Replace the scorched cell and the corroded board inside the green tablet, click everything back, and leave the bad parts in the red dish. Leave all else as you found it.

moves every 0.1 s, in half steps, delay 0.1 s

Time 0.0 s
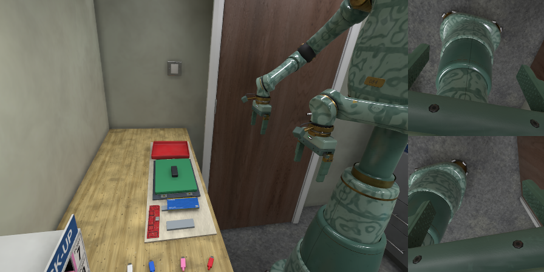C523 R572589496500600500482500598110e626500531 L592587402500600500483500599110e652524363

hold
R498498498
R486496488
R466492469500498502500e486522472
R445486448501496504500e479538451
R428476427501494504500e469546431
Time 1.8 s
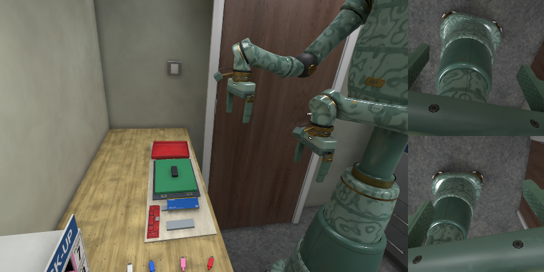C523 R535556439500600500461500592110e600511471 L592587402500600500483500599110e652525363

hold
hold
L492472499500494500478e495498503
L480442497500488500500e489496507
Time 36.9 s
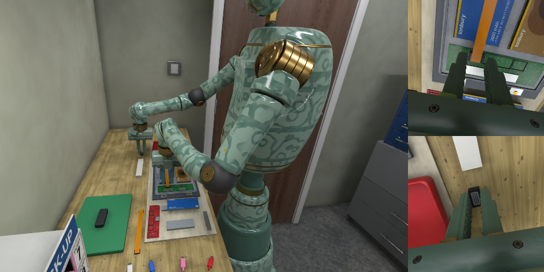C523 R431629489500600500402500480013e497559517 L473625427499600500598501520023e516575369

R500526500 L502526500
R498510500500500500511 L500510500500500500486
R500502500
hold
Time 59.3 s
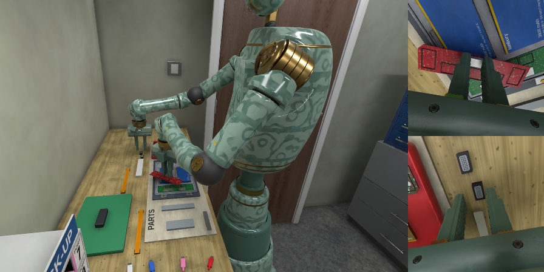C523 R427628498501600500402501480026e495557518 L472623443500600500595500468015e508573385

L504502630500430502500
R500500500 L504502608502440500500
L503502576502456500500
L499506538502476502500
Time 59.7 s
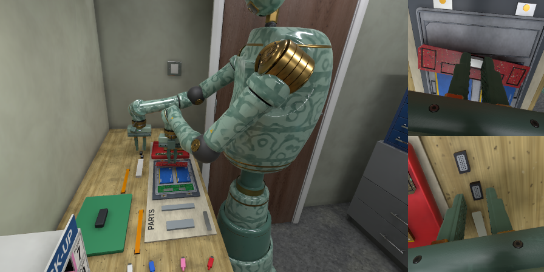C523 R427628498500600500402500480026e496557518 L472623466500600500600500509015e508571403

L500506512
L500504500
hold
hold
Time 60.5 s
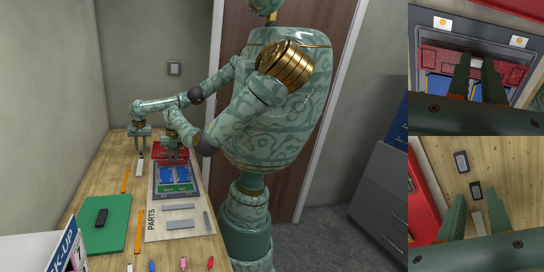C523 R427628498500600500402500480026e496557518 L472627471499600500598501520015e509570408

L502520502
L500516500500500500500
L500518498
L500520498
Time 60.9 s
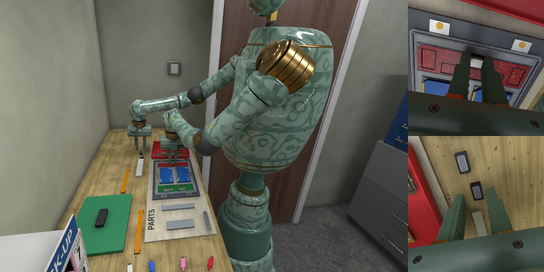C523 R428628498500600500402500480026e496557518 L472629471499600500598501519015e508569409

hold
hold
hold
R498516502
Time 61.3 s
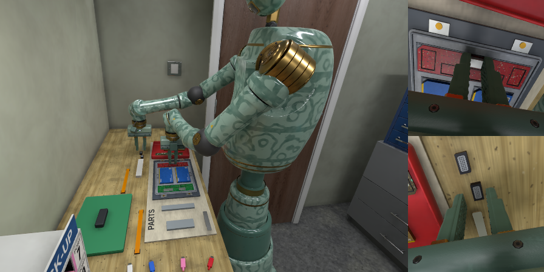C523 R428628498500600500402500480026e496557518 L472629471499600501598501519015e509570409

R498530502500498500500
R498526500 L500508500
R498512500500500500482 L500502500500500500510
R498504502 L500500500500500500509
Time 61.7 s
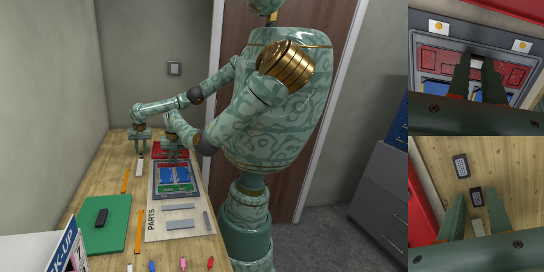C523 R427632498500600500402500479026e495557516 L472629471499600500598501520017e509570409

R500500500
hold
R500498498 L500496498
R500486500500500500494 L500484500
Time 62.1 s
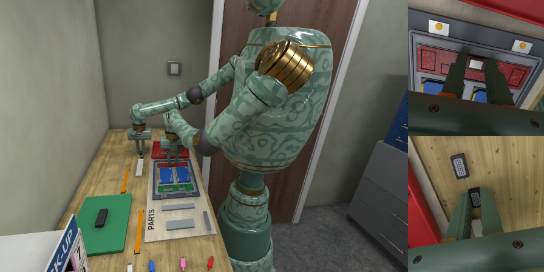C523 R427632498500600500402500479013e495557516 L472629471499600500598501519024e509570409

R504474498 L498472496
R516472485 L483474477
R531476471 L464488453500500500504
R544474452 L442494428
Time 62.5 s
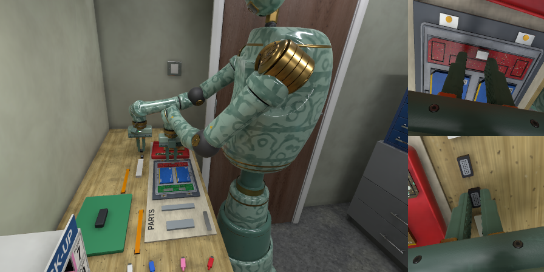C523 R430627495500600500402500479013e498560519 L468625467499600500598501519028e507570405

R556472444 L429494412
R560476438 L423496405
R562484438 L423502403
R562492436 L423506405
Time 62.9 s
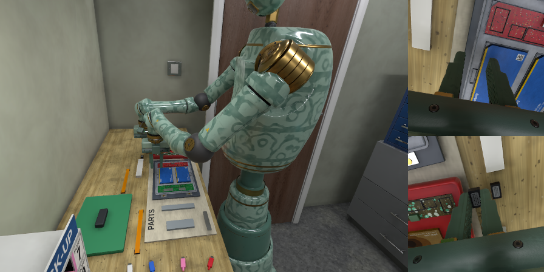C523 R440623485499600500402500479013e504565520 L455624450499600501598500519028e503569396

R560496436 L423510405
R560498436 L423514405
R560500440 L425518407
R548502450 L441518424
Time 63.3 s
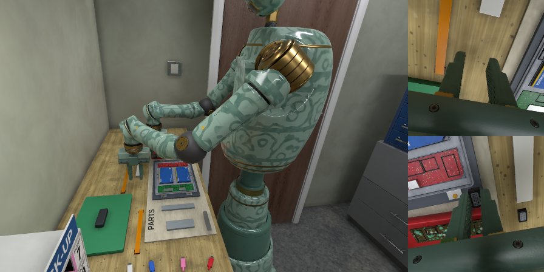C523 R454622470500600500402500479013e511572515 L437627428500600501598500519028e496563386

R535502465 L456512445
R519504481 L477506473
R508506494 L492502490
hold
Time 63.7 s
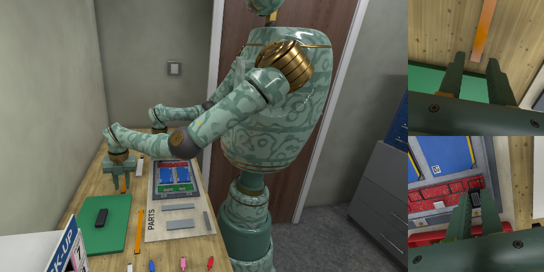C523 R459623465500600500402500479013e513574513 L431629420499600501598500519028e493560385

hold
hold
hold
R500512500
R500524500
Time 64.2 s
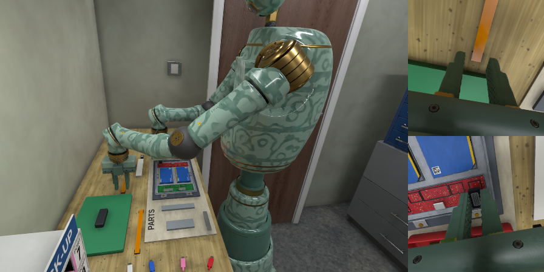C523 R459623465500600500402500479013e513574513 L431629420499600501598501520028e493560385

R500524500
R502516500
R502512500
R502512502
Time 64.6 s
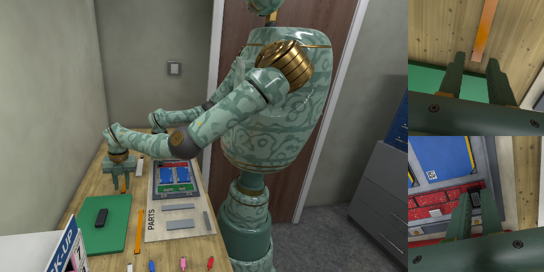C523 R459628465500600500402500479013e514574513 L431629420499600501598501520028e493560385

hold
R502512502500500500500
hold
hold
L500516502
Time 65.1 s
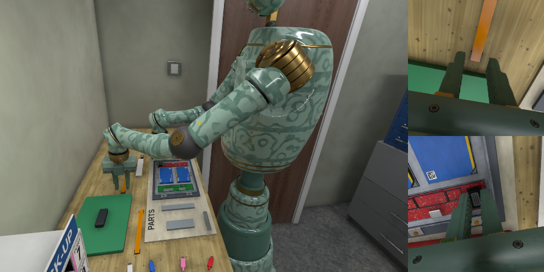C523 R459628465500600500402500479013e514574513 L431629420499600501598501520028e493560385

L500530502
R500506502 L500526502
R500500502500500500510 L500510500500500500481
R500500502500500500509 L500502500
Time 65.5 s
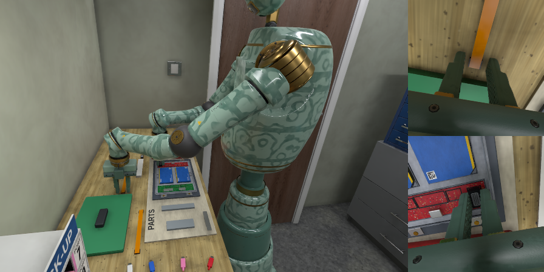C523 R459628466500600500402500479023e514574513 L431633421499600501598501519016e493560387

hold
hold
R502496498 L500498500
R502484498 L500486500500498500493
